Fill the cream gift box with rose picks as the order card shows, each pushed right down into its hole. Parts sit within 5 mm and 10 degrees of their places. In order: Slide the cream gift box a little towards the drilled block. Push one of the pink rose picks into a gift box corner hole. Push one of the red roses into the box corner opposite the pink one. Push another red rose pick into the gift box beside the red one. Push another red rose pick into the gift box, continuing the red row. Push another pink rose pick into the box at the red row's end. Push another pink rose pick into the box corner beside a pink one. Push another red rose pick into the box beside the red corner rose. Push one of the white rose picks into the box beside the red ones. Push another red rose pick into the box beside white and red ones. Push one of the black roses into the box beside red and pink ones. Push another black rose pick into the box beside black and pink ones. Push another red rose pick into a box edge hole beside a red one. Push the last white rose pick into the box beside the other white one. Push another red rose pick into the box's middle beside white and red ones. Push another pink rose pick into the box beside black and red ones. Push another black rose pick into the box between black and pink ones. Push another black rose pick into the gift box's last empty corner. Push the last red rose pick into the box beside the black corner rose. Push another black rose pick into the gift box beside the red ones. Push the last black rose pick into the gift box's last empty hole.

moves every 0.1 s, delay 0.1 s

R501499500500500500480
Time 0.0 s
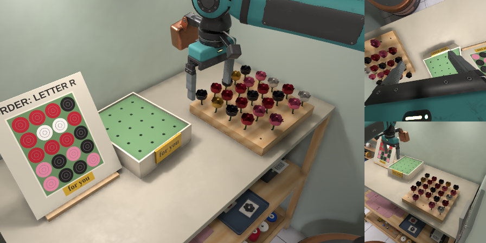C539 R515612418500600500423500437110

R498501504500503500500
R492504510500507500500
R485509518500513500500
R480513525500518500500
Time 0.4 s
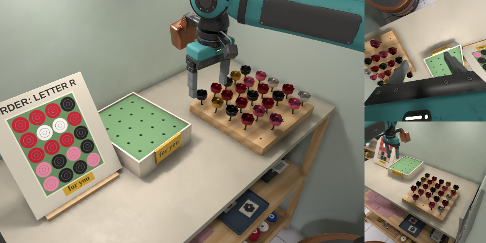C539 R512614420500600500418500442090

R477515528500522500500
R477515529500524500500
R478514527500524500500
R479514527501524500500
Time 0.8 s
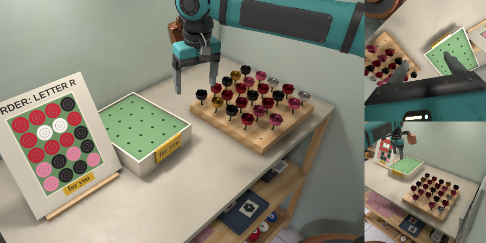C539 R504619430501600499406500466090

R480512525501524501500
R480512525501524500500
R481512524500524500500
R480513525500524500500
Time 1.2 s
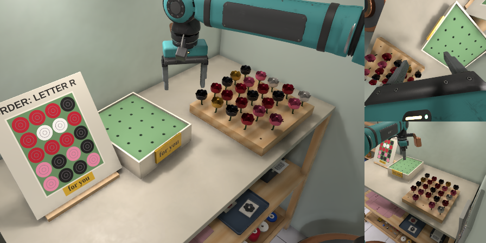C539 R498623438500600500400500491090

R480513525500524501500
R480513524500524501500
R480512524500524500500
R480512525500524500500
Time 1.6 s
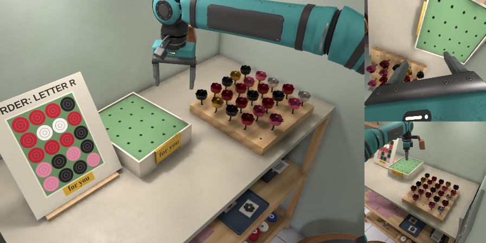C539 R491628447500600500402500519090

R479513527500524500500
R479514527501524500500
R478518527501524500500
R478522527500524500500
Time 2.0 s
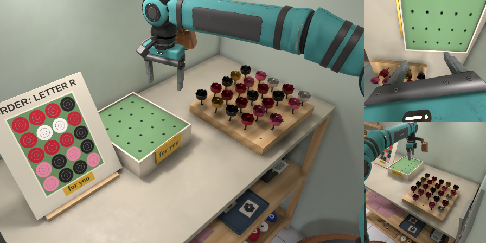C539 R483634457500600500413500550090

R481528524500520500500
R486533519500514500500
R492531511500508500500
R497524505
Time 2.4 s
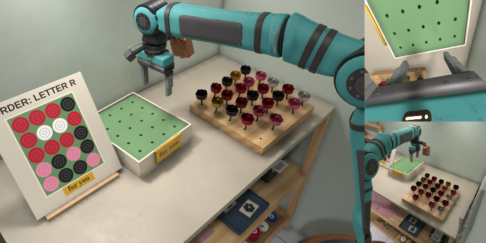C539 R477643464500600500424500565090

R500514502
R501507500
hold
hold
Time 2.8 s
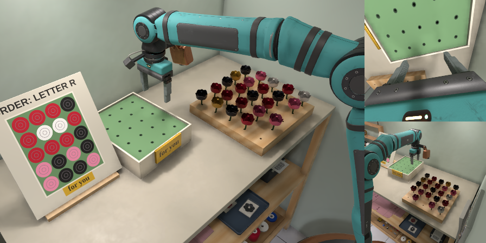C539 R476649464500600500425501566090

hold
hold
hold
R502498500
R503497500
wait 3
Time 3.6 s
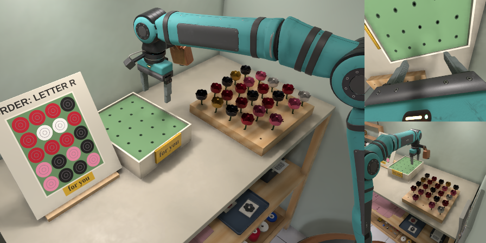C539 R477649464500600500425501566090

R501515499
R500530499
R500539499
R501535500
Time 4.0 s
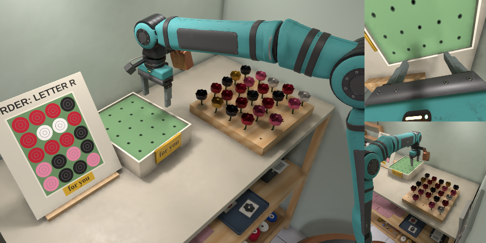C539 R476657464500600500425501566090

R502523500
R502514500
R503505502
R504502504
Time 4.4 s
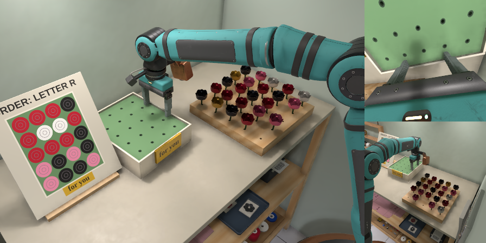C539 R477664464500600500425501566090

R507499507
R510499510
R512499513
R514499515501500500500
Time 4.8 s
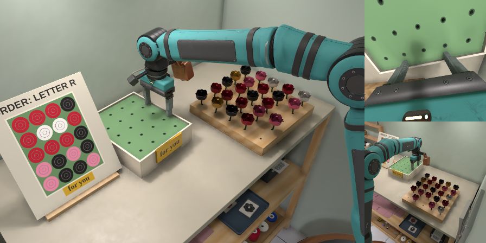C539 R478663465500600499425501566090

R515500516
R515499516
R510499511
R506495506
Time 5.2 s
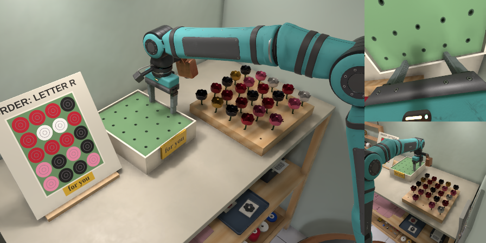C539 R482663470499600498425500566090

R503483502
R502471501
R502460500
R501461499
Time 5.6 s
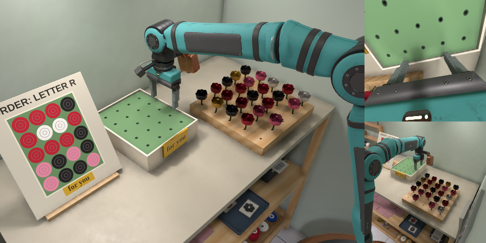C539 R483656471500600500425500566090

R500471499
R500483500
R501493500
R501496500
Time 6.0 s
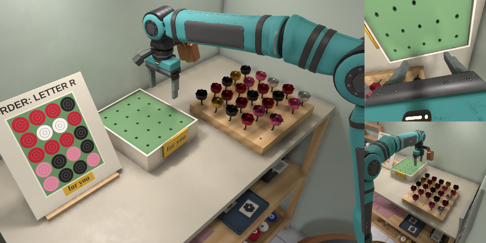C539 R482649471500600500425500566090

hold
hold
hold
R510498504500502500466
R520497509500504500500
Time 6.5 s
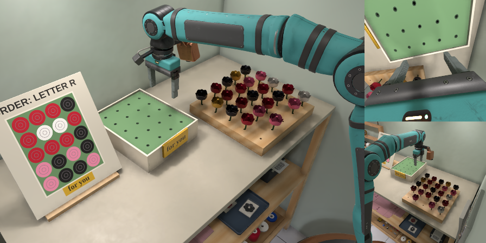C539 R482649471500600500425500566090

R536496518500508500500
R549495525500511500500
R558495530501514500500
R562494532501516500500
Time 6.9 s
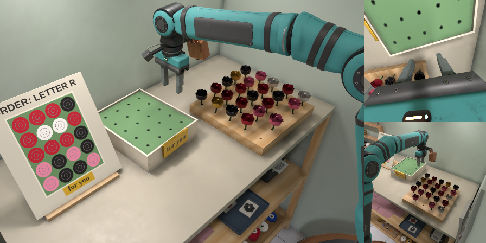C539 R492648475500600500430500571056

R563495532501518499500
R563495532500519499500
R563495532500519499500
R563494532501519499500
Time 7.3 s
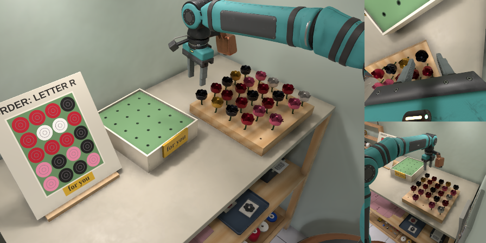C539 R515647487500600500448500586056

R563494532501519498500
R563494532501519498500
R563495532500519498500
R563494532501519499500
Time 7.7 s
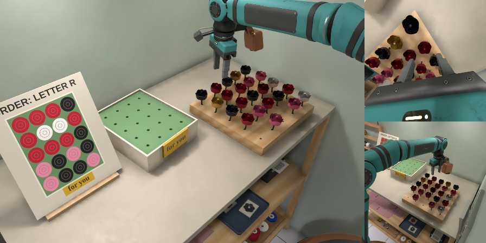C539 R537645498502600500469500595056

R563494532501518499500
R562495532501517499500
R560500531500516499500
R556506529500514499500
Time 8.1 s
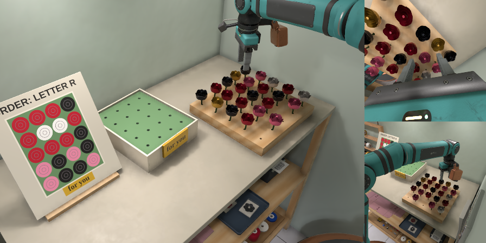C539 R558643509502600500490500599056

R543516522500510499500
R529523514
R514524506
R505519501501501499500
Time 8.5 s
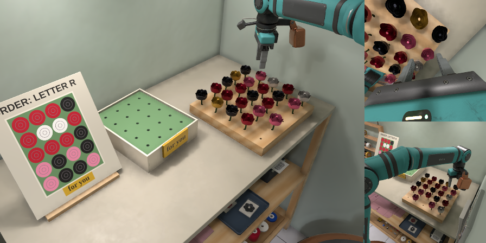C539 R572649516503600499501500600056

R501511499
R500505499
hold
hold
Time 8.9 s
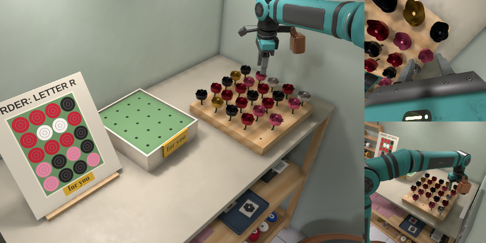C539 R573654517503600500502500600056

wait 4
R499498498
R498498498
hold
R499499498
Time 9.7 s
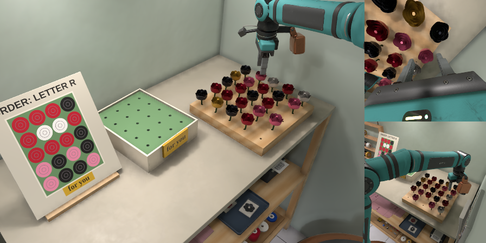C539 R573654517503600500502500600056

hold
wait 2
R502504500500500505500
R503510500500500509500
R504517500500500509500
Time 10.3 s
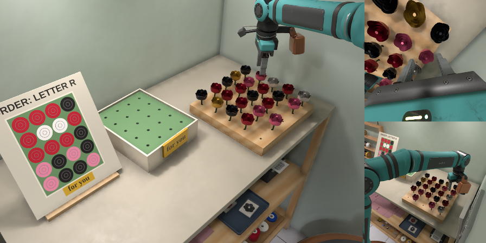C539 R573655517501600500502500600056

R502520499
R501517499500500502500
R500511499
R500504499
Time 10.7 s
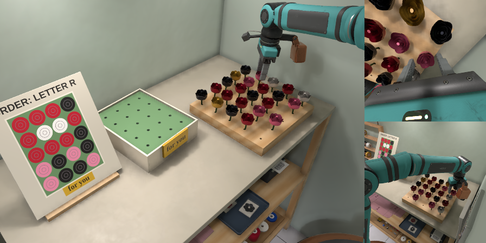C539 R573661517494600500502500600056

hold
hold
R500499499500500500482
hold
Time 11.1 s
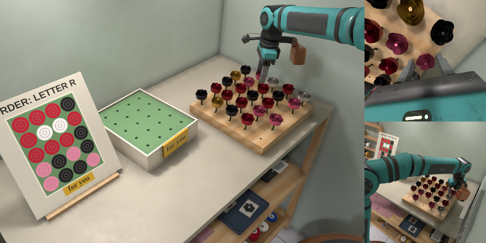C539 R574662517494600500502500600056

hold
hold
hold
R500498499500500500496
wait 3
R500489498
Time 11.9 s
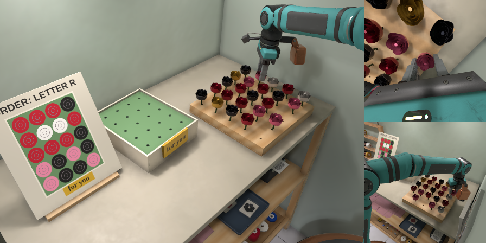C539 R574662517494600500502500600041

R500478498
R500459498
R498445497
R491437491
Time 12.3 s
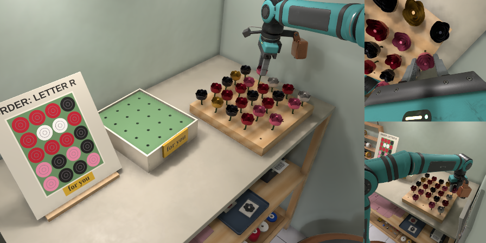C539 R574654517494600500502500600041

R482438483
R469450471500499500500
R459465462500499499500
R452481455500498499500
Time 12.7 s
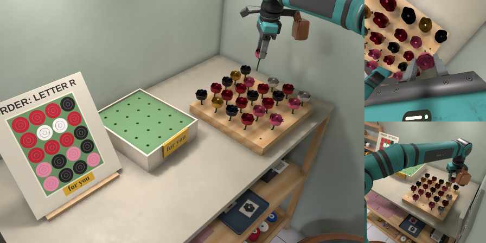C539 R567635511495600500501500600041

R449491453500498499500
R448497451500498499500
R447498451500498499500
R447499451500498499500
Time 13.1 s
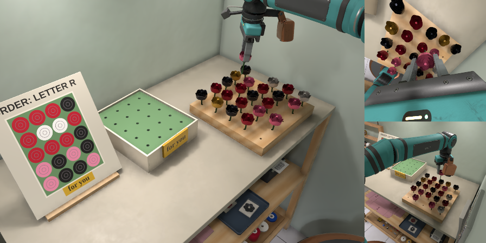C539 R547631493497600501499499600041

R447499451499497499500
R448499451
R448499451499498499500
R448499451500498499500
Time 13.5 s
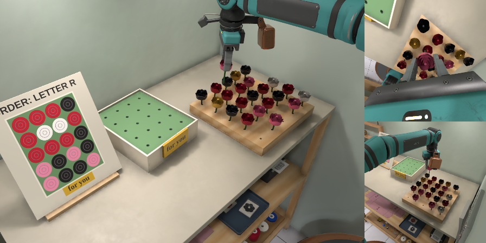C539 R529631477499600500496500600041

R447499451500498499500
R447499452500498500500
R448500452499498500500
R450505455
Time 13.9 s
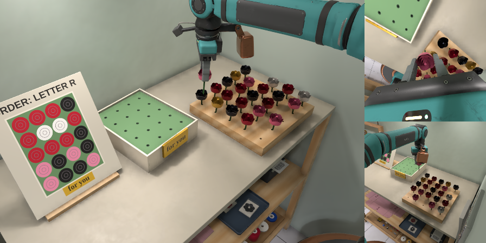C539 R513631463500600501494499600041

R455511459
R467517470
R481520481
R492516492
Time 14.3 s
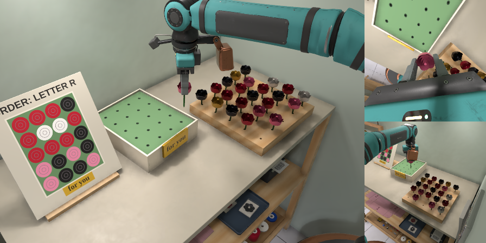C539 R497636450500600500493500600041

R499508497500500500500
R501502500
hold
R501499500
hold
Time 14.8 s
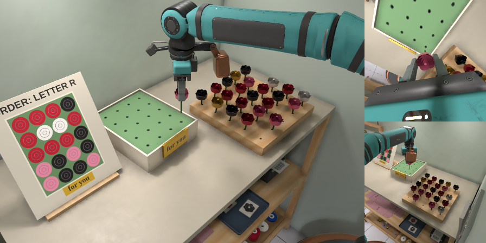C539 R497639450500600500493500600041

hold
hold
R502499501
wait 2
R502498500
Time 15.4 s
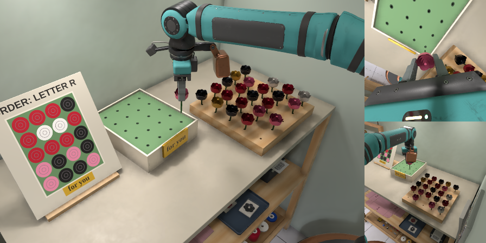C539 R497639450500600500493500600041

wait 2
R502506500
R502514501
R502522501
R501526501
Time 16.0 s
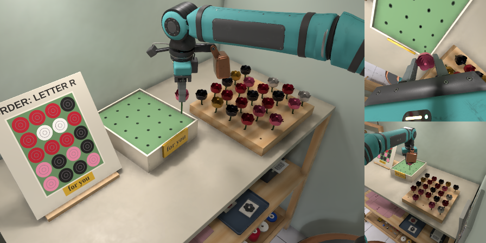C539 R497642450500600500493500600041

R501529500
R501531499
R501532499
R501531499
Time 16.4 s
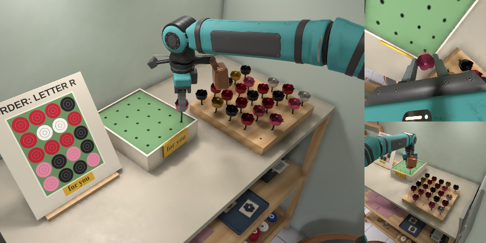C539 R497651450500600500493500600041

R501526499
R501518499
R501510499
hold
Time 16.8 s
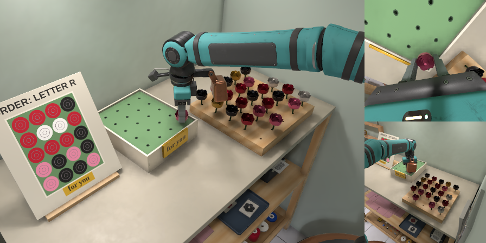C539 R497661450500600500493500600041

hold
R501501500500500500515
hold
hold
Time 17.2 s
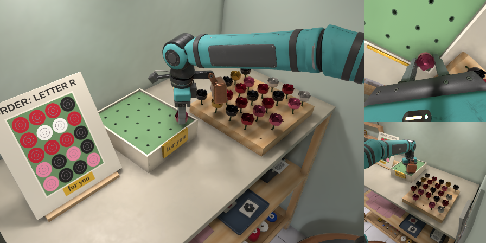C539 R497662450500600500493500600056

hold
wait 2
R501489500
R502479500
R505467501
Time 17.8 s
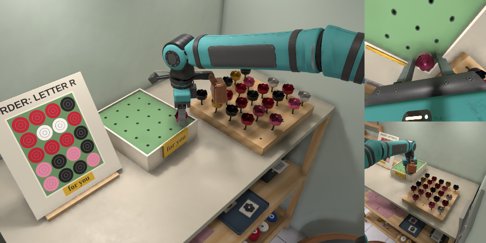C539 R497660450500600500493500600056

R512461504
R527465512
R543473519
R555485525500501500500
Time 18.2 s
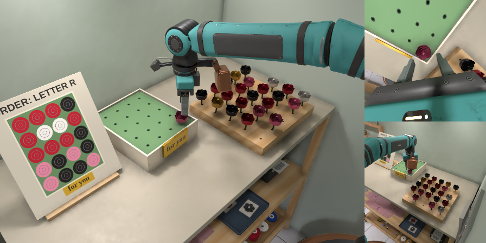C539 R502649452500600500493500600056

R561492528
R563497529500502499500
R564499529
R564499529500502499500
